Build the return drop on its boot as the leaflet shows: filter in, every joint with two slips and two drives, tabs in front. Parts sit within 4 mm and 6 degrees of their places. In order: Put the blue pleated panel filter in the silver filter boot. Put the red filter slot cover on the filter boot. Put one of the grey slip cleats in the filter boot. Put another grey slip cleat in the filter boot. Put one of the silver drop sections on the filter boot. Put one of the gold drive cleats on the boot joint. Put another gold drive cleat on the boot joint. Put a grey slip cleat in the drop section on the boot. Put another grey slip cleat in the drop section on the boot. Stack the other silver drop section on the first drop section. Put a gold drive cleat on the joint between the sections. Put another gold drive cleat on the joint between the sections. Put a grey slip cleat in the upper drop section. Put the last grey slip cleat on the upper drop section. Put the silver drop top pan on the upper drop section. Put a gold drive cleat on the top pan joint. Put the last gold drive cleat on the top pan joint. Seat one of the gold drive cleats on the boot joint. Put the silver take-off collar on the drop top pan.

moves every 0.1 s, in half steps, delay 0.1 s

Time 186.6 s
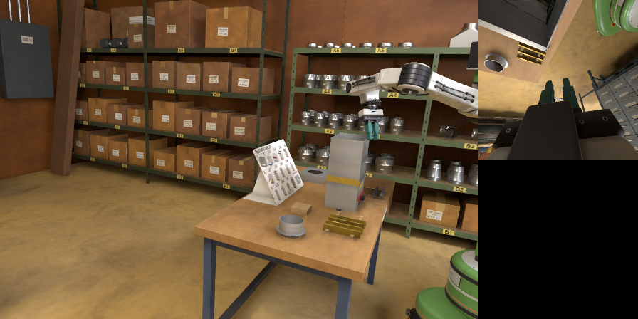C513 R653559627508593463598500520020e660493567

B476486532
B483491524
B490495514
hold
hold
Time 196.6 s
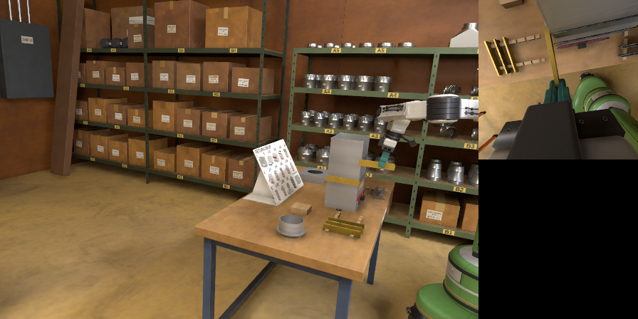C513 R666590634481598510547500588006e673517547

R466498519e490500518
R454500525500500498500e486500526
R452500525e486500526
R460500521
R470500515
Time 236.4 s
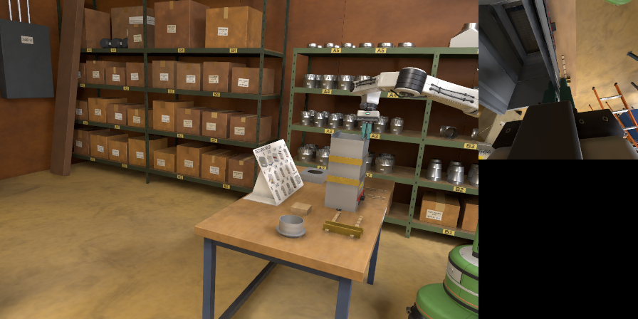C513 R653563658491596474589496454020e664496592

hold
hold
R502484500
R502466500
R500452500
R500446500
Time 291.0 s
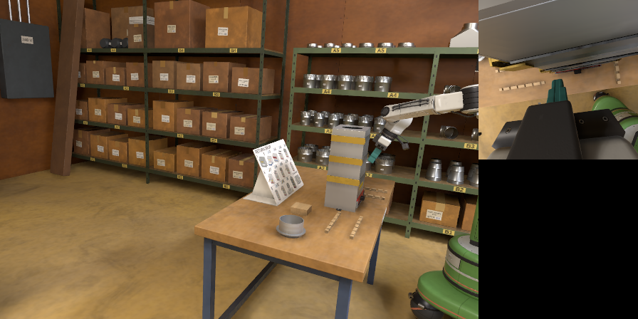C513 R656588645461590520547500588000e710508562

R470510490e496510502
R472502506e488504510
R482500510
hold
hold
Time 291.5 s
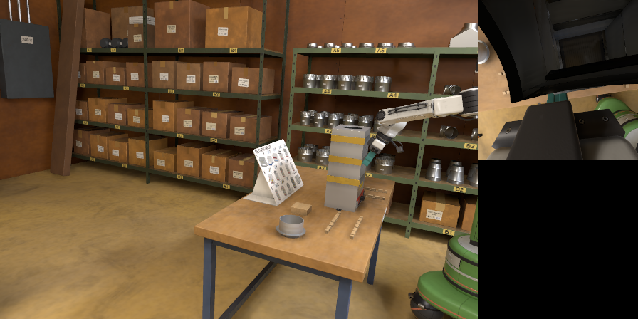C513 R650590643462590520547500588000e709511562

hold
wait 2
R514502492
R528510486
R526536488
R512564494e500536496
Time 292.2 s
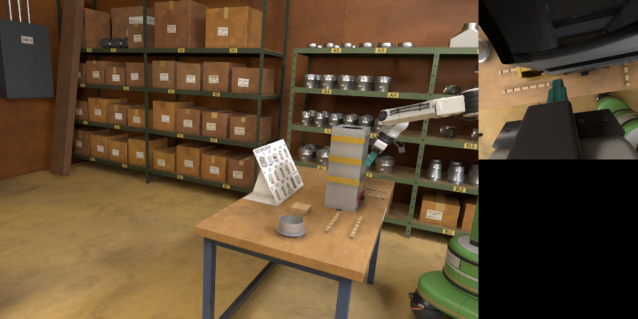C513 R653591642461590520547500588000e711511560

R504586498e490552504
R500590500
R494578504
R488556506
R480530512e484520518
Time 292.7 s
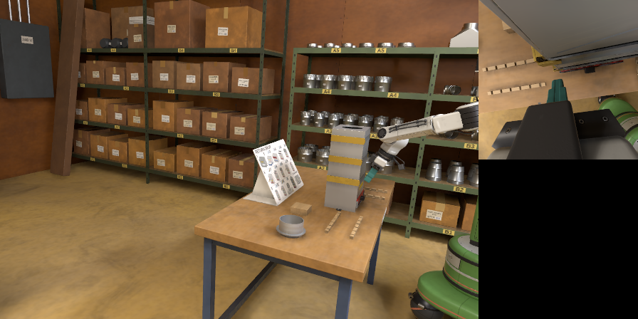C513 R654611641461590520547500588000e710525561

R476510514e482504518
R482500508
hold
hold
hold
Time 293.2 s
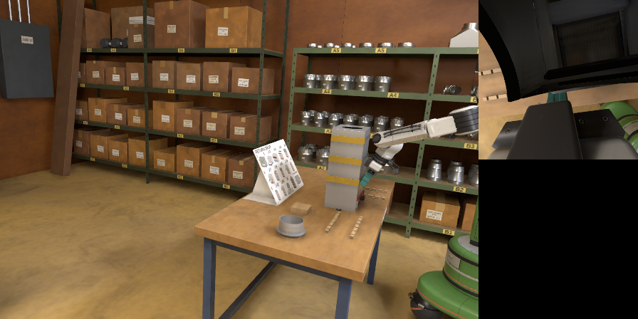C513 R650615643462590520547500588000e707527565

R516496492
R532492484
R534476482
R526460486e520470478
R534462484e524466474
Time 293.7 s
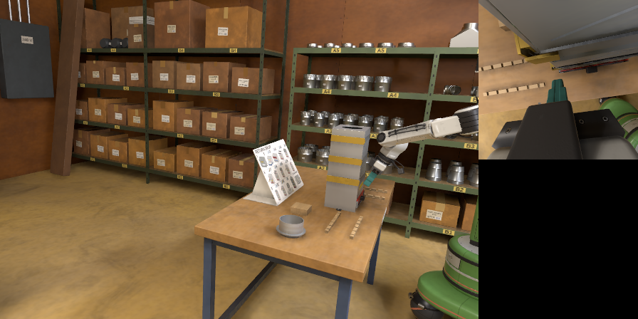C513 R655612641461590520547500588000e711524560

R548472474e534470468
R570482464e550478456
R584488458e562482452
R584492458e566488454
R572494464e560488462
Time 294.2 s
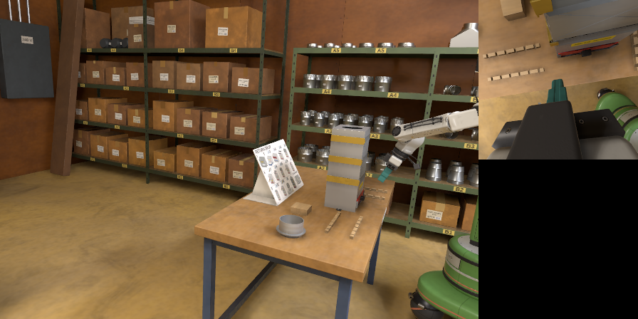C513 R672606632461590520547500588000e725518549

R554496472e548490472
R538496482e532492482
R520500490e516494492
hold
R502500500
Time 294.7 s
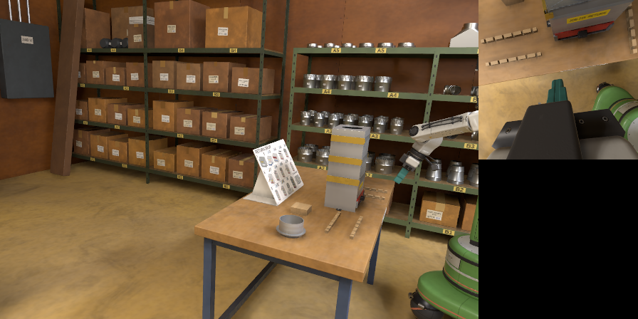C513 R682606626461590520547500588000e732517545

hold
hold
hold
B503500498
B508501495
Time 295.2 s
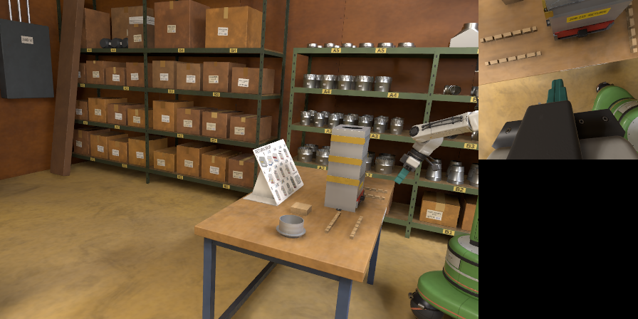C513 R682605626461590520547500588000e731516545

B512502492
B516503490
B520503489
B523503486
B526504484
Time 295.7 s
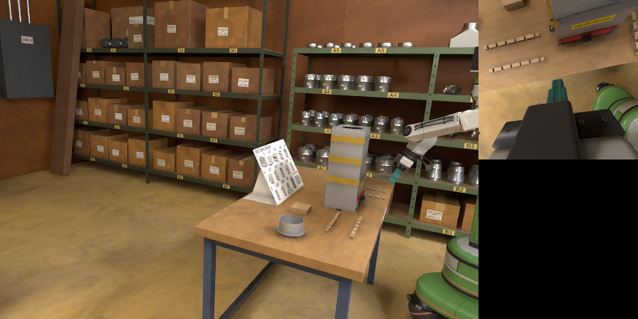C513 R673605626462590522551500586000e719516542

B529504482
B533504480
B535505479
B536505478
B538505477
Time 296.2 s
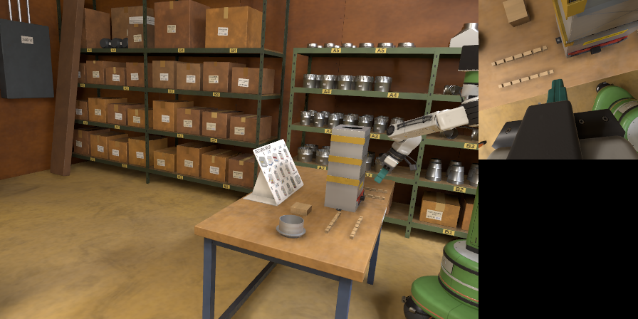C513 R656605626464590525557500582000e696516539

B539506477
B540506476
B540505476
B540505476
B539506477
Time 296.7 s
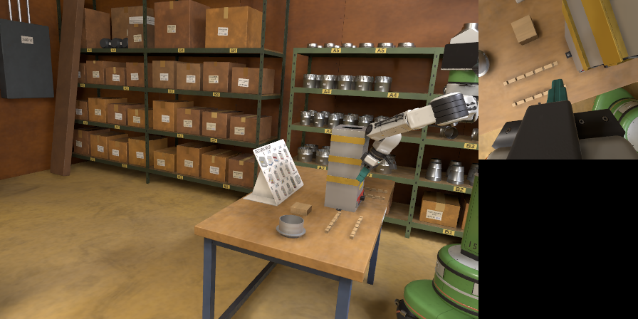C513 R636605628467590528565500576000e667516538

B537506478
B536505478
B534504479
B532504481
B529504483
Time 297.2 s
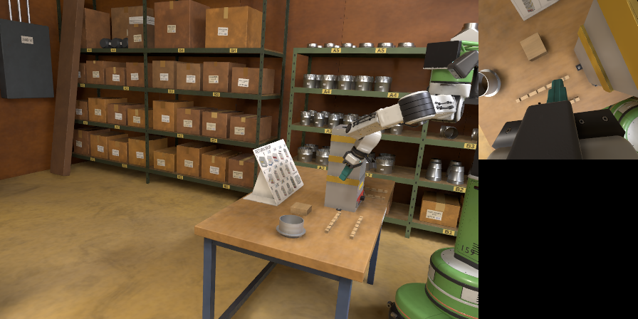C513 R619605631469590531571500571000e642516539

B526504484
B522504486
B518503489
B515502491
B511501493
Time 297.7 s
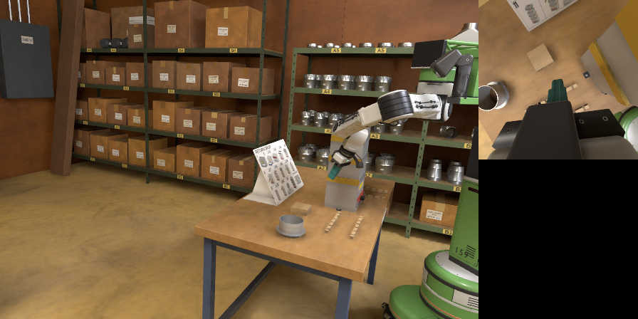C513 R608605634471590532574500567000e628516541

B507501496
hold
hold
hold
hold
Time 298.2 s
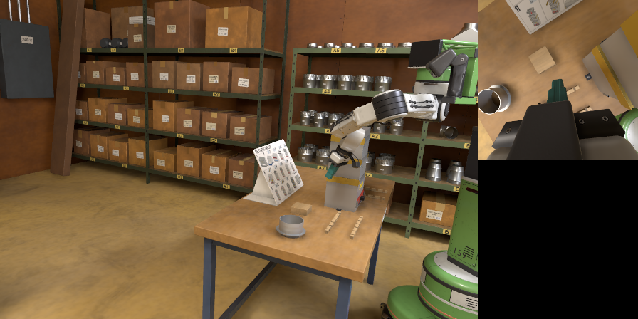C513 R607605635471590532574500567000e625516541

R485506482496498495528
R466512461492496490500
R448518440490494489500
R435522428489492487500
R428526420486490484500
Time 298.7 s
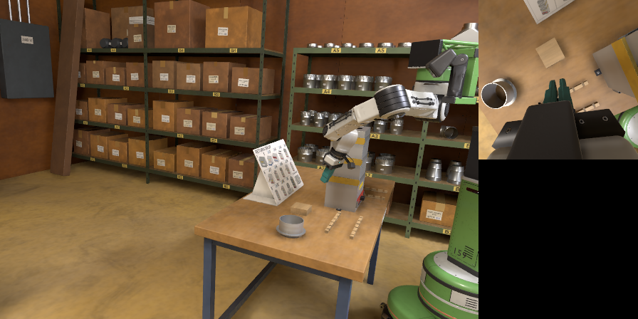C513 R599608625476593526572500569012e626513540

R427526418482490481500e497492503
R429530418480490480500e489504510
R431534419482490479500e483520517
R435540422484490480500
R437544427486492486500
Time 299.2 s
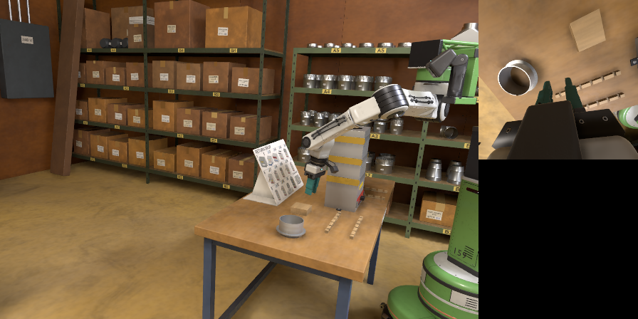C513 R578618602493599508564498576028e624515542

R445542437488494490500
R455536448490494491500
R468528465493496494500e485524518
R479522478
R490510491498500501500
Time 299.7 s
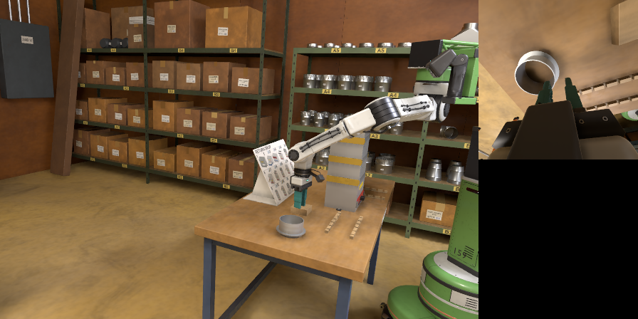C513 R567627590500600501561499579028e621524546

hold
R500500500
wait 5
R498498501
hold
hold
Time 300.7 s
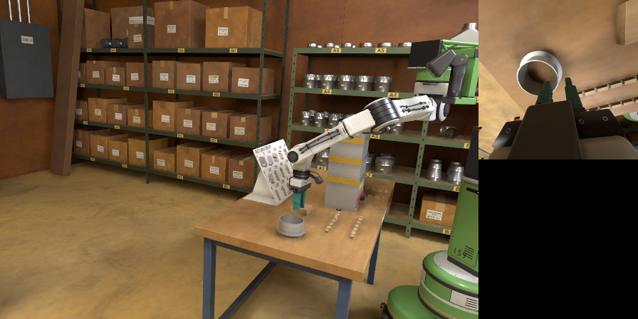C513 R567627590500600500561500579028e621524546

hold
R497520499
R495542498
R497554499
R499552498
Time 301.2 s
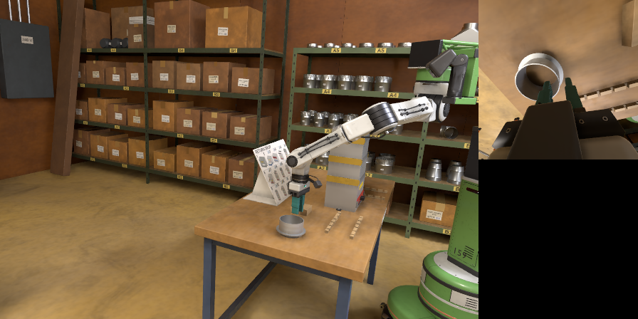C513 R566633589500600500561500579028e621528547

R499546498e496528512
R500536500
R501518502
hold
hold
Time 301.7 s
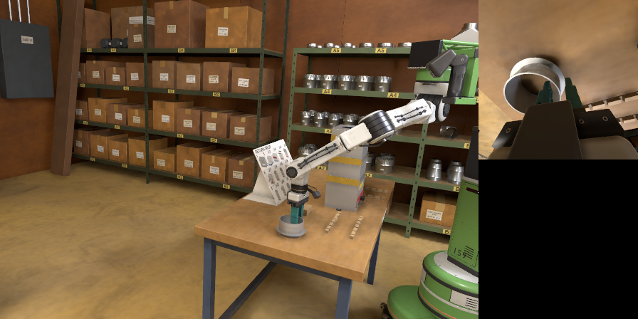C513 R566642589500600500561500579028e620535550

R500498500500500500472
hold
R500500500
R500500500
hold
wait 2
